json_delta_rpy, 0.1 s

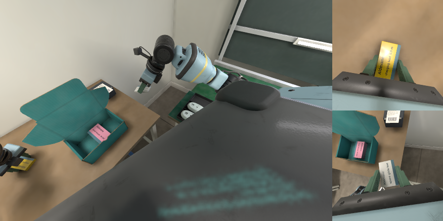R 520 -190 229, 36 38 -86, 65 -76 -6, 43. L 624 445 15, 26 25 -93, 70 -72 0, 50. Base. Camera 127 -43 585, 48 -35 -80, -59 -81 0

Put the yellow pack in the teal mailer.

{"right": {"grip": 0.32}, "left": {"position": {"x": 0.0, "y": 0.1, "z": 13.0}, "grip": 0.40}}
